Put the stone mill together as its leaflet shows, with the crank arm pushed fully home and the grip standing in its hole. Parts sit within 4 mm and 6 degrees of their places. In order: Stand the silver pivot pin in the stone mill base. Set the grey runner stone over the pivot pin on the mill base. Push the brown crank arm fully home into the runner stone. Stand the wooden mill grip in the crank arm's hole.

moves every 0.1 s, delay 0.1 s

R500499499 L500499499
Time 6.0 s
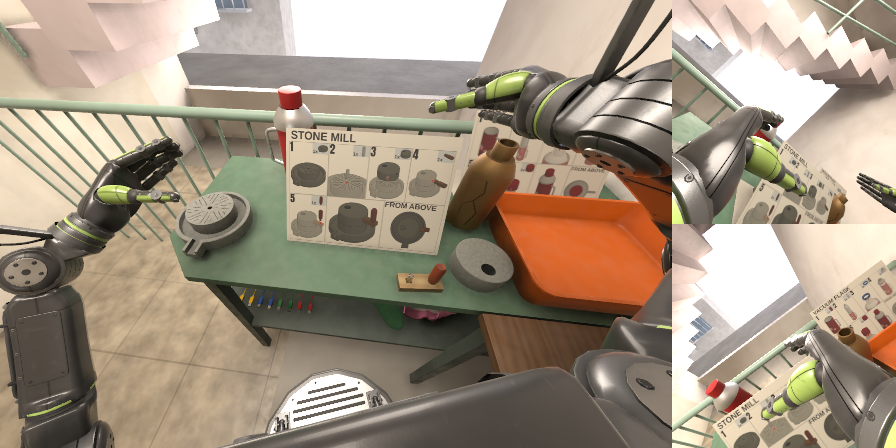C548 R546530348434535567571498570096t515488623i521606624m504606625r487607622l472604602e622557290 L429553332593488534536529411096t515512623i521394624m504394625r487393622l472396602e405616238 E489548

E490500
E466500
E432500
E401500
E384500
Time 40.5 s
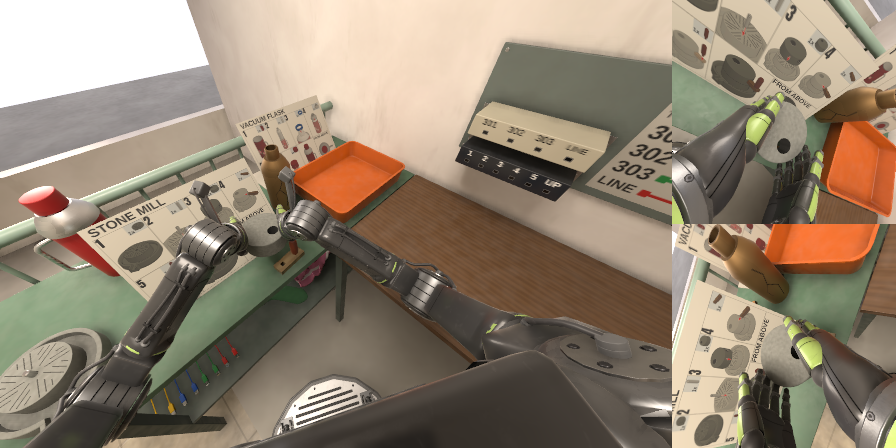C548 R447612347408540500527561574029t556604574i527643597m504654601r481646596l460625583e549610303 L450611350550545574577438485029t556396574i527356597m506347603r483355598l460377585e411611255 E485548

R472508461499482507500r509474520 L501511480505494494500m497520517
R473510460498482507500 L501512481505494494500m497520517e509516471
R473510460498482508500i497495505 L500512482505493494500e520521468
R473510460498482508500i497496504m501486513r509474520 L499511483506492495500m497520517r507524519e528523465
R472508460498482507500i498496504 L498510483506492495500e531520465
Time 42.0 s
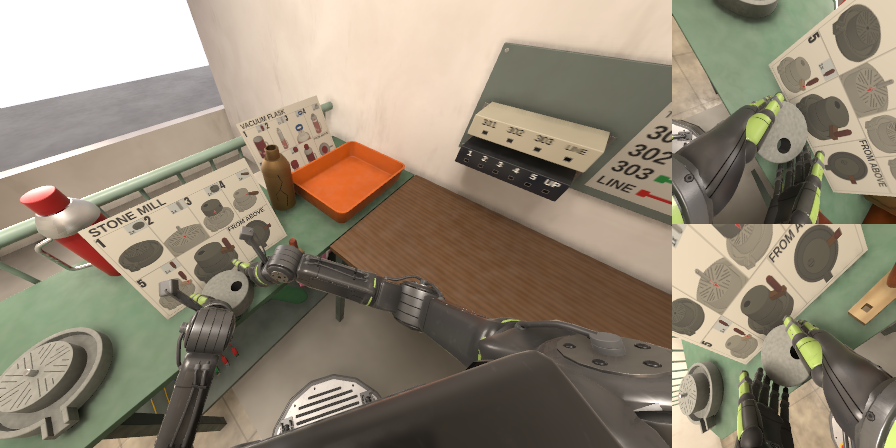C548 R429636315422541453485561578029t556604574i526643598m505653602r482645597l460625583e544614298 L429636319507546589574438526030t556396574i527356597m504347602r481355597l460377585e435628214 E485548

R495499489i499497503m499486513r508473521 L505499503m498520517r509523518
R497494493i499498503m499487513 L502495500m497520516r508523517
R498492497i499498502 L500493497m495517513r507519515
R500491499i500501499m498490509 L498492495m495515512r506517513
R502488501i501502497m498493506r506479514 L497489493m496513510r505515511
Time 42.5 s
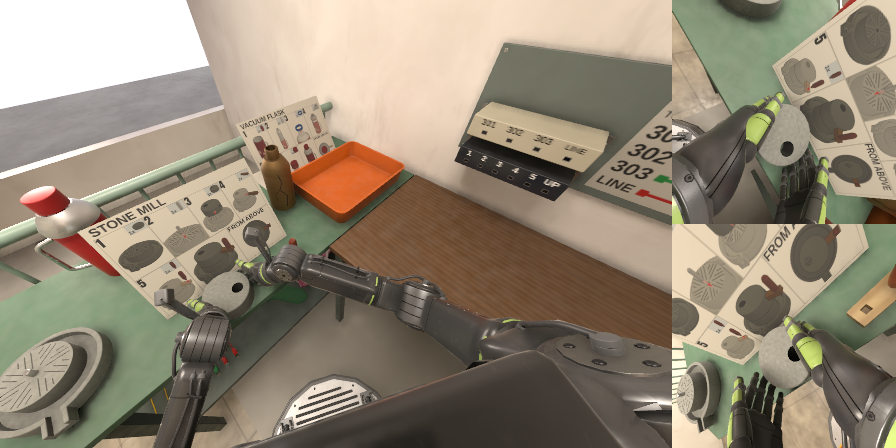C548 R430638317422539451483562577026t556604574i525641600m505649607r484640603l460625583e545613299 L427637316508544589574437525026t556396574i527356597m505355610r485363605l460377585e434627209 E485548

R503485504i501503497m499496503r505483511 L496486492505503499500m498509507r504514509
R503479502498501503500i501502498r504485509 L495480493504506499500m500505503r502509506e481494491
R502474498499507502500m500505496r503492505 L494475495502510499500m501498499r502504503e472492495
R501470493499512502500m501509492r501497502 L493470497502514500500m501494496r501500500e466490499
R501467491499515502500m501509492r498507496 L493467497501517500500m502488490r496488492e461487501
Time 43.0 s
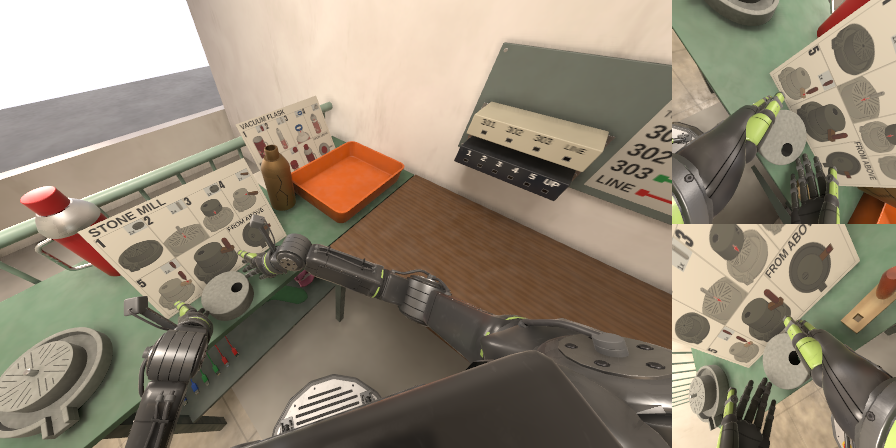C548 R431628319418536455486563577025t555604574i527644597m504646610r489624614l460625583e546613300 L424628312518541590574435515022t556396574i527356597m502362616r489376615l460377585e423623205 E485548

R502469492499517501500m501506493r495517487 L494469497500518500500m503488489r494485488e460484502
R501473492500517500500r495517486 L495472499500518500500m502491491r495487489e461481501
R500477492500517500500m500500499 L495476499501517500500m501494494r497493493
R500479491500516501500m500499500r498505495 L495478500501517501500r499494494
R500483492500513501500m500499500e485502493 L497483500500514501500
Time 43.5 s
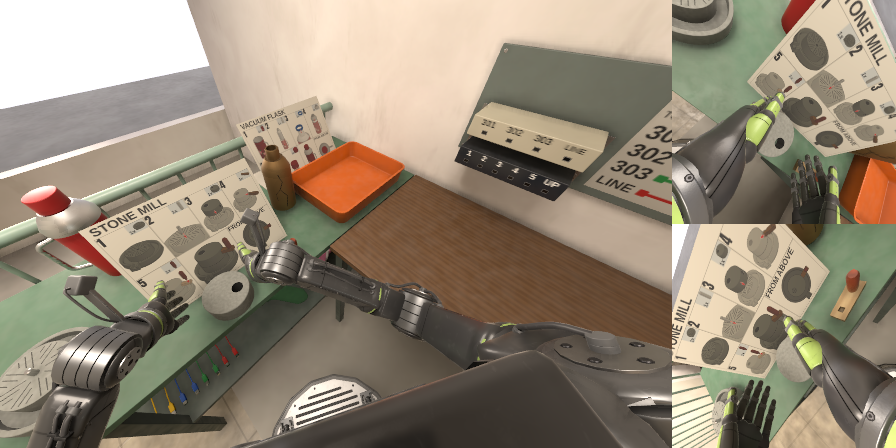C548 R431615317409535480507563577028t555604574i527644597m505651606r483643600l460625583e541616295 L422615311543540581575434493029t556396574i527356597m504348604r483359602l460377585e407615205 E485548

R501488495500509500500m500504495e488500497 L498487500500509500500
R501492498500505500500 L500492500500505500500
hold
hold
L501499499
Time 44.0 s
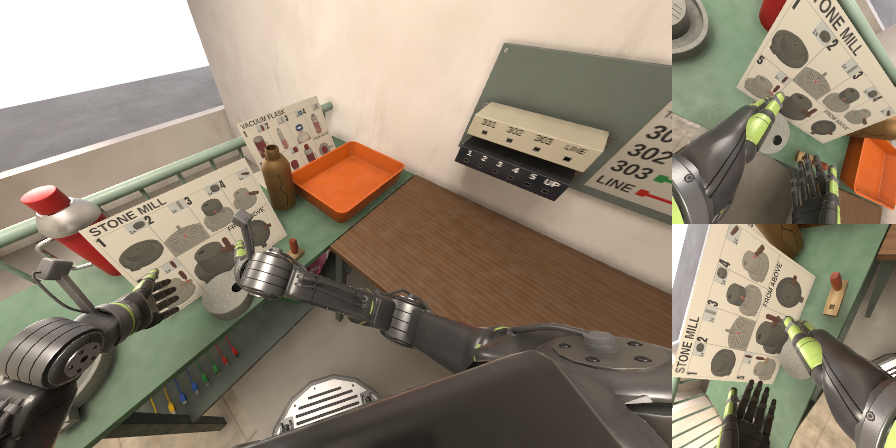C548 R431610315406535493518563575028t555604574i527644597m505650606r482645598l459625583e536616292 L421609311555540574573435481030t556396574i527356597m504347602r483355598l460377585e399610206 E485548

Rm500499500
Rm500503496
hold
R502499499 L502499499
hold
hold
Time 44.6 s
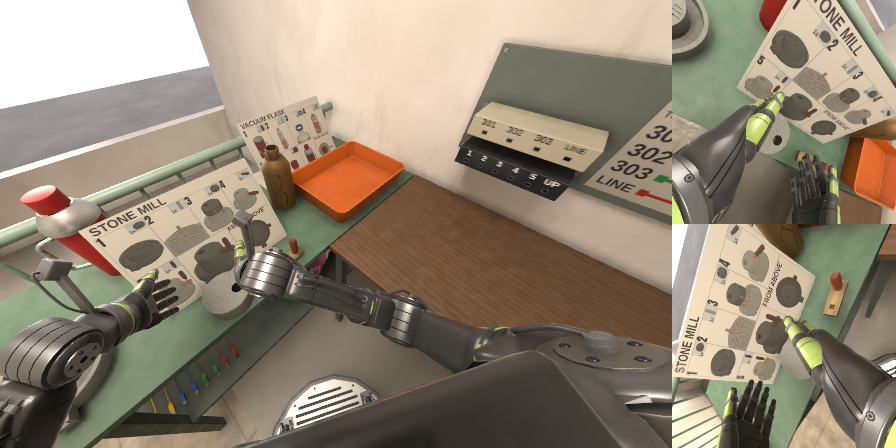C548 R431610315406535493518563575028t555604574i527644597m505650607r482645598l460625583e537617292 L421609311555540574573435481030t556396574i527356597m504347602r483355598l460377585e399610206 E485548

L502499500
hold
B500501501
B498507505
B495517511
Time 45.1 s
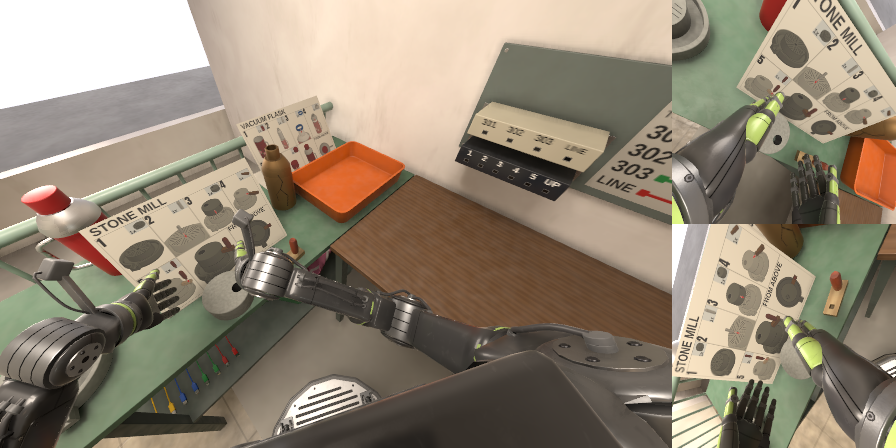C548 R431610315406535493518563575028t555604574i527644597m505650606r482645598l460625583e537617292 L421609311554540574573435481030t556396574i527356597m504347602r483355598l460377585e399610206 E485548

R499499498 B491527518
B488536525
B485545530
B483551534
B481554536
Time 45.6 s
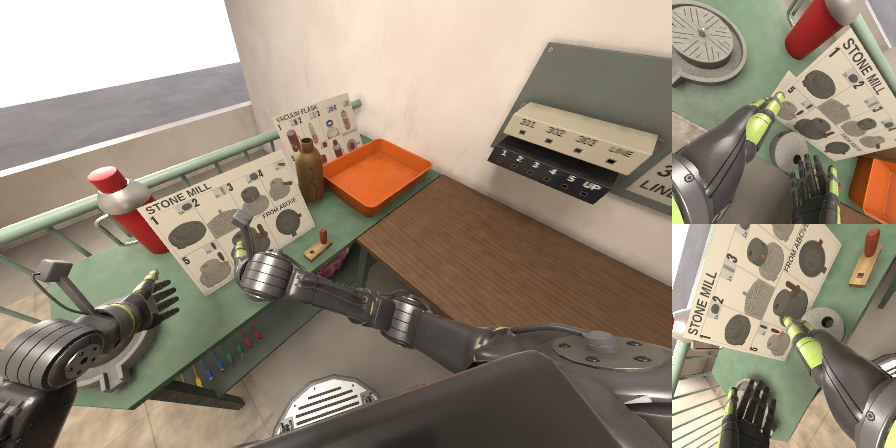C548 R431610314406535493518563575028t555604574i527644597m505650606r482645598l460625583e539617293 L421609311554540574574435481030t556396574i527356597m504347602r483355598l460377585e401610208 E485548

B481555538
B481554537
B482552536
B483547533
B486541528
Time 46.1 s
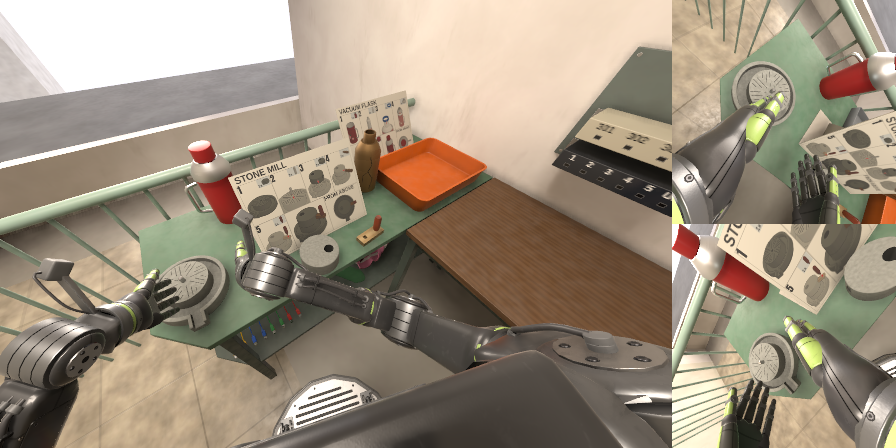C548 R432610315407535493518563575028t555604574i527644597m505650606r482645598l459625583e541617294 L422609311555540574573435481030t556396574i527356597m504347602r483355598l460377585e402610209 E485548

B489533522
B492524516
B496513509
L503499501500500500500
hold
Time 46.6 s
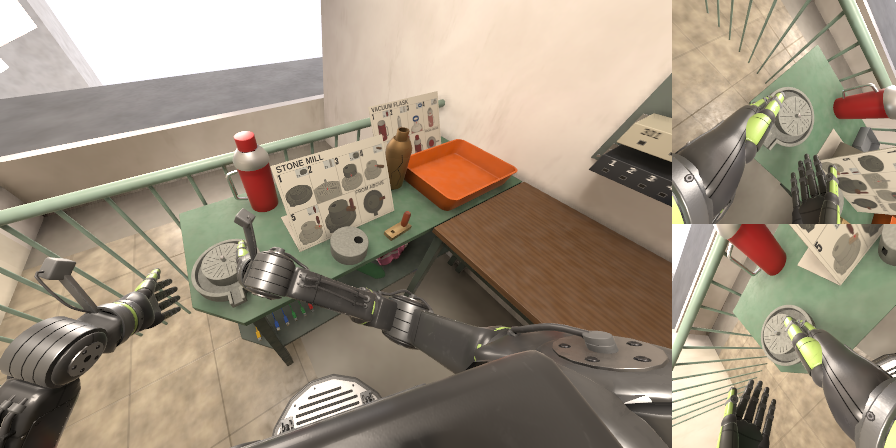C548 R433610316407535493518563576028t555604574i527644597m505650606r482645598l459625583e539617293 L423609312555540574573435481030t556396574i527356597m504347602r483355598l460377585e401610208 E485548

hold
hold
hold
hold
hold
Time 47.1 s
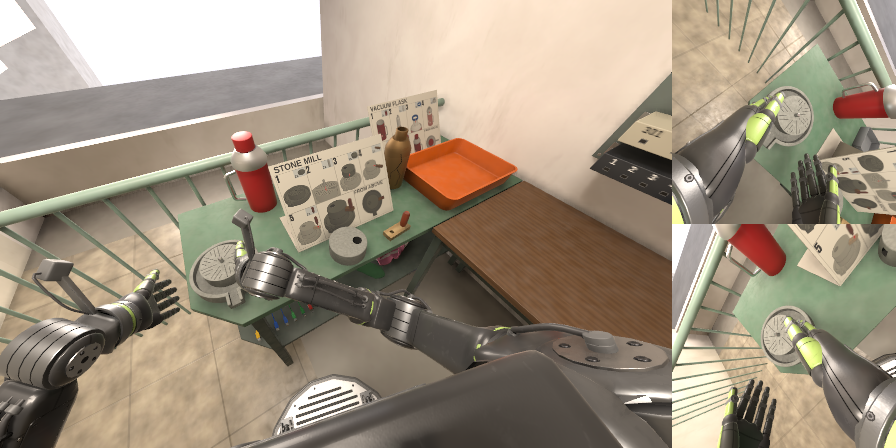C548 R431610315406535493518563575028t555604574i527644597m505650606r482645598l460625583e537617292 L421609311555540574573434481030t556396574i527356597m504347602r483355598l460377585e399610206 E485548

hold
R510500504500503500500 L509501507500504499500
R519502508500505500500 L517505515500508498500
R529504514500508500500 L527507523501511498500
R537505518500511500500e525506497 L535508527501514498500
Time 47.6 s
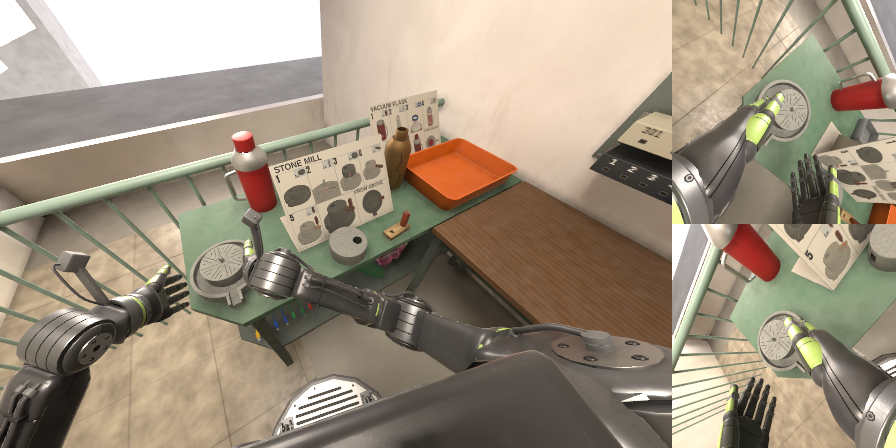C548 R437610318406535498522563574028t555604574i527644597m505650606r482645598l460625583e539617292 L426611315561539569570433475030t556396574i527356597m504347602r483355598l460377585e399611209 E485548

R541506519499512500500e528505497 L540508528501515498500
R543506520499512500500e529504495 L542507527502514498500
R543506520500512500500e529504493 L544506525502513499500
R542506519501512500500e528503493 L545505523503512500500
R542506519501512500500e528502493 L546505522503512500500
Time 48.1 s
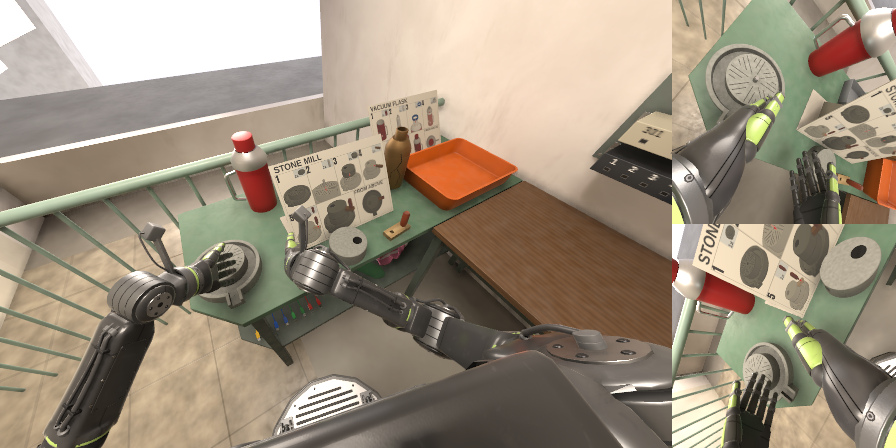C548 R458614330408535518538564567028t555604574i527644597m505650606r482645598l460625583e554620289 L448615330578535552559432456030t556396574i527356597m504347602r483355598l460377585e404616227 E485548

R542506520500511500500e528500493 L547505521503511501500
R542506520500511500500e527499492 L547505521503510501500
R542506520501511499500e527498492 L547505521503509501500
R542507520501511499500e527497492 L546506521503509501500
R542507520501511500500 L546506521504508501500
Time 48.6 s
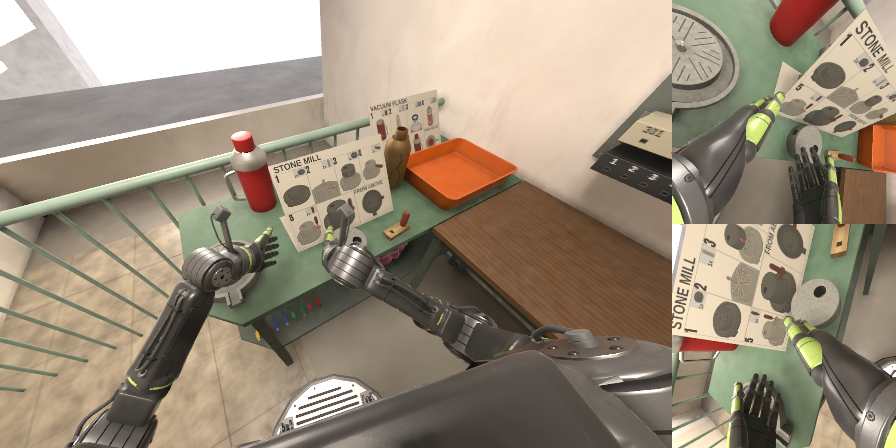C548 R480618342414536537552563558028t555604574i527644597m505650606r482645598l460625583e569620285 L473619342587533537550436442030t556396574i527356597m504347602r483355598l460377585e415619243 E485548

R541507519502511500500e518502482 L546506521504507502500e525498527
R540507519502510499500e515502481 L546506520503507502500e514491532
R538507518502510499500e516499487 L543507520503507501500e506484534
R534506516502509499500e512500487 L537507520502506501500e510486530
R526506512501507500500e504504485 L528505515502504501500e515492521
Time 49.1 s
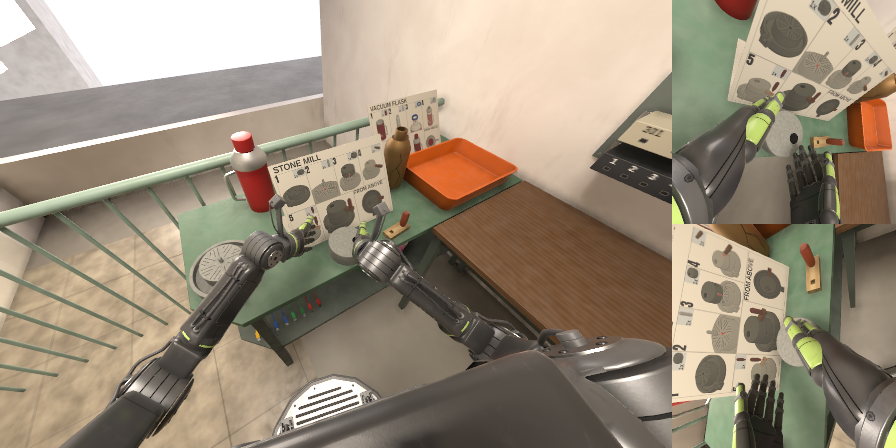C548 R502623354423535554562561549028t555604574i527644597m505650606r482645598l459625583e580620278 L498623353591533526542441431030t556396574i527356597m504347602r483355598l460377585e424616260 E485548

R518504507500504500500e500503489 L519503509501502500500
R508500503501502500500e500501495 L509501504501501500500
R502498500
hold
hold
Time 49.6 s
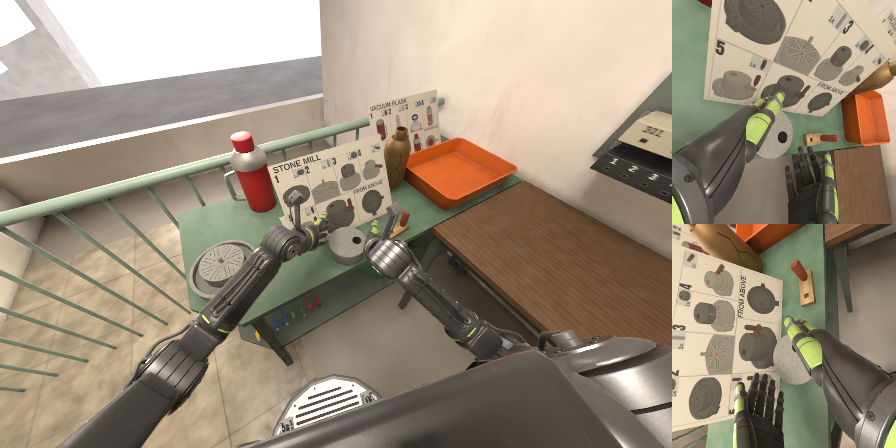C548 R509624357426534558565560547028t555604574i527644597m505650606r482645598l459625583e582620273 L505624357591534523540442428030t556396574i527356597m504347602r483355598l460377585e429613266 E485548

R499499499
hold
R498499499 L498499499
R497499498
L498499498
hold
L499499499
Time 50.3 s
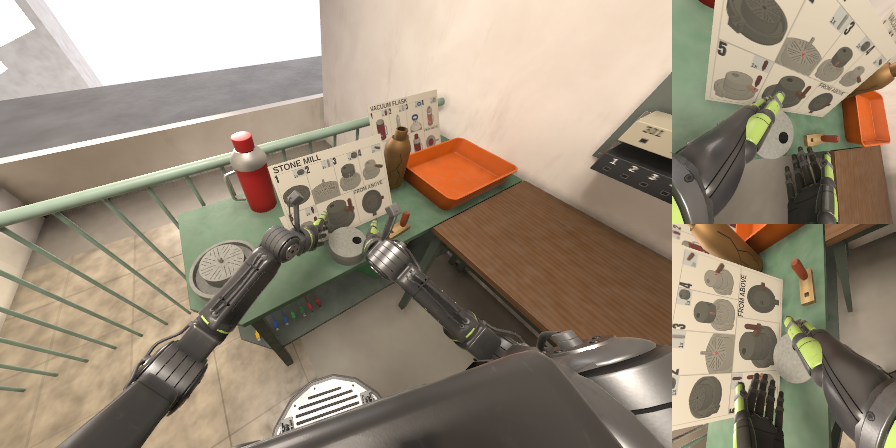C548 R508624357426534558565560547028t555604574i527644597m505650606r482645598l459625583e581621273 L504625357591534524540442429030t556396574i527356597m504347602r483355598l460377585e429613266 E485548

hold
R499504499 L499504500
R499514499500501499500 L499514500500501500500
R499521498500502499500 L499522500
R499523498 L499524501500501500500
R499522499500501500500e492506486 L500522500
